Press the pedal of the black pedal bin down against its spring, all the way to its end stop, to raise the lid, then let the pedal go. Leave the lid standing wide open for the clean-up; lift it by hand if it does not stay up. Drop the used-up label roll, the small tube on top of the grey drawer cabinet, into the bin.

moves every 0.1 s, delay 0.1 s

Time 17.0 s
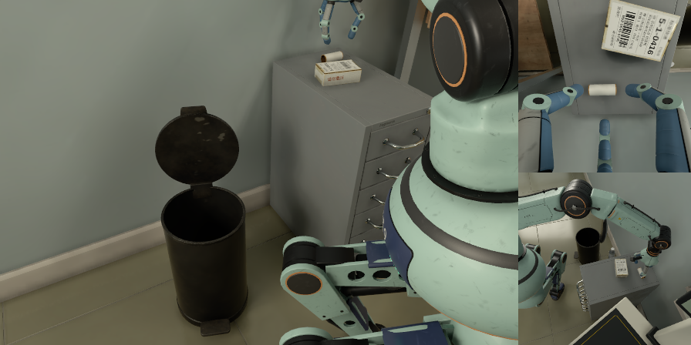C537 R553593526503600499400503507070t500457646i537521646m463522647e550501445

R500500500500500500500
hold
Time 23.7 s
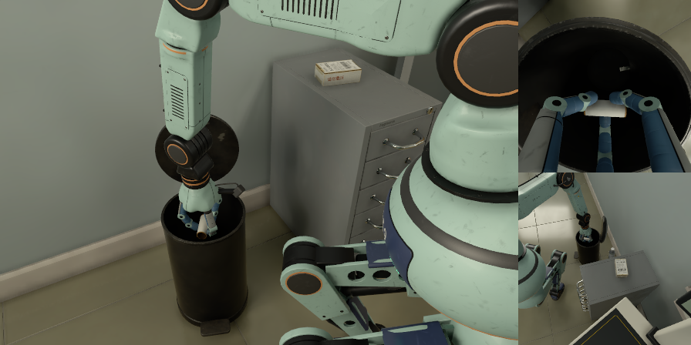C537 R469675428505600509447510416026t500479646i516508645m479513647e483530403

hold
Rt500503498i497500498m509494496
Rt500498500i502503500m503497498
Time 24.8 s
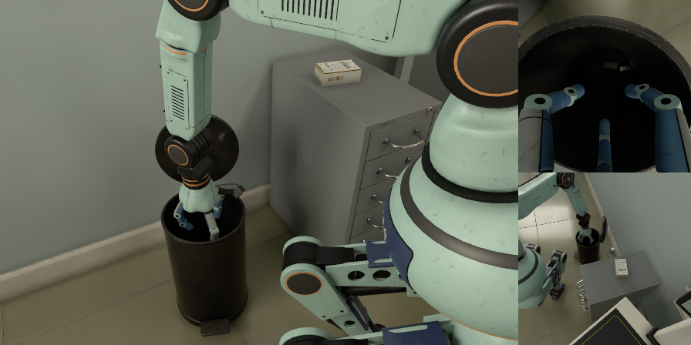C537 R469675428505600509447510416068t500458647i536521647m464521647e483530403

R502457499
R504447498501500499500
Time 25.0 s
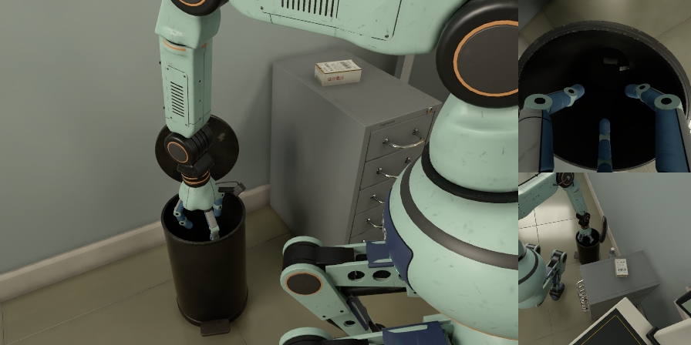C537 R469671428504600509447510416068t500458647i536521647m464521647e483526403

R506447496
R509446493
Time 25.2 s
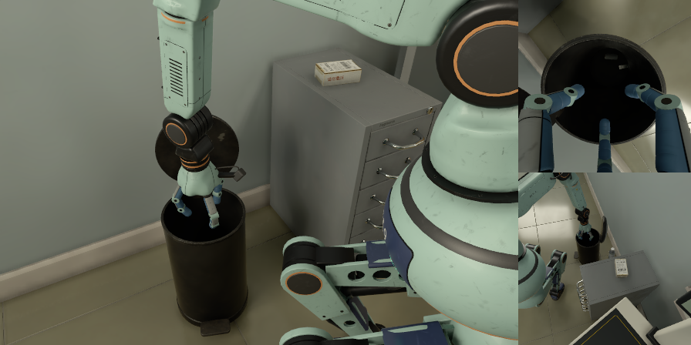C537 R470660427505599509447510416068t500458647i536521647m464521647e485515401

R512449491
R516451489
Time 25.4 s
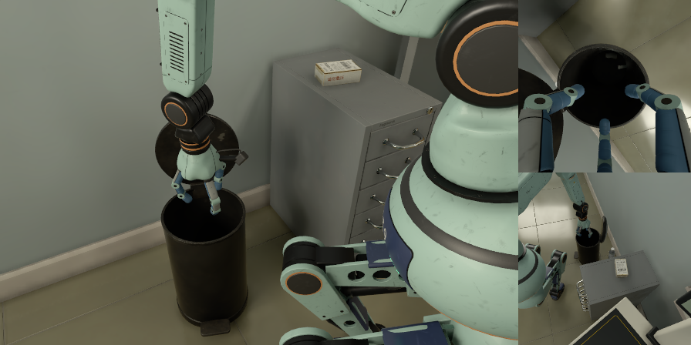C537 R471648426505599510447511416068t500458647i536521647m464521647e487503399

R518456488
R512472492
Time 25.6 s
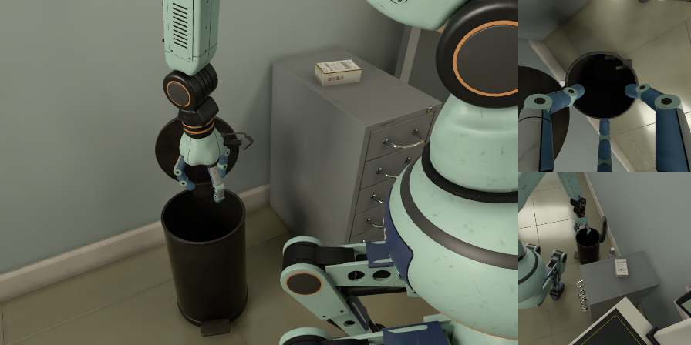C537 R475637423505599510447511416068t500458647i536521647m464521647e491493396

R504491497
hold
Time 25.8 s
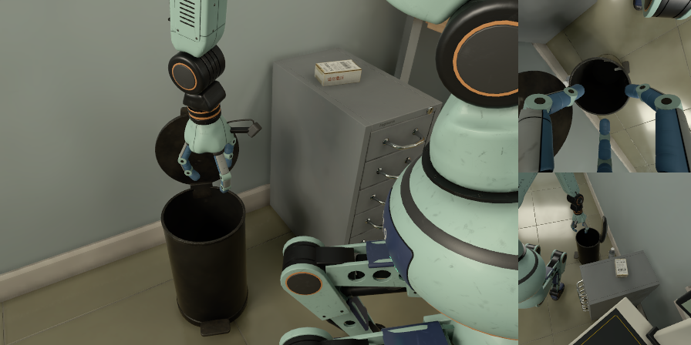C537 R478630421505599510447511416068t500458647i536521647m464521647e494486393

hold
hold
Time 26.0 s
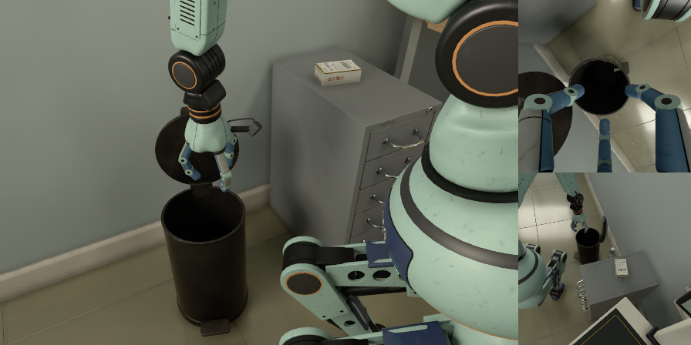C537 R478630421505599510447511416068t500458647i536521647m464521647e494486393

hold
R500500500
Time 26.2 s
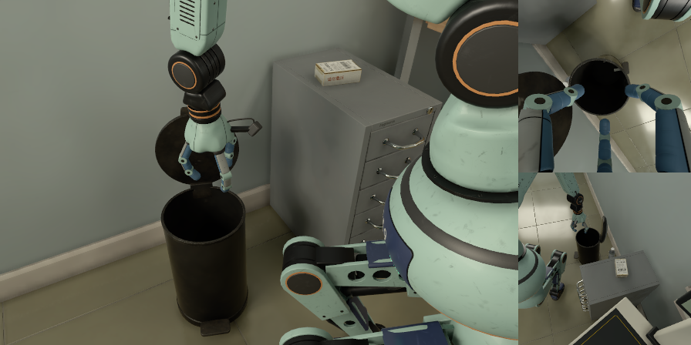C537 R478630421505599510447511416068t500458647i536521647m464521647e494486393

hold
hold
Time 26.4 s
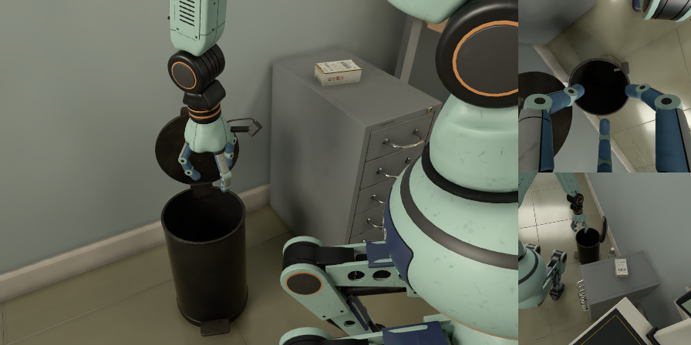C537 R478630421505599510447511416068t500458647i536521647m464521647e494486393

hold
hold
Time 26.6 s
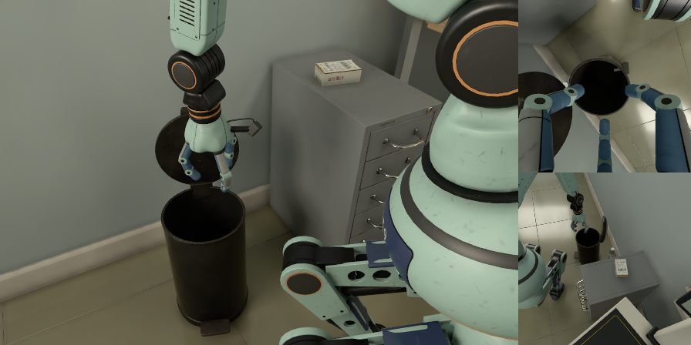C537 R478630421505599510447511416068t500458647i536521647m464521647e494486393

hold
hold
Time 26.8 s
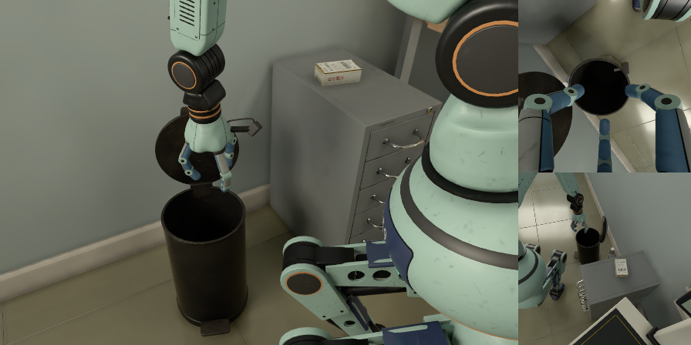C537 R478630421505599510447511416068t500458647i536521647m464521647e494486393

done
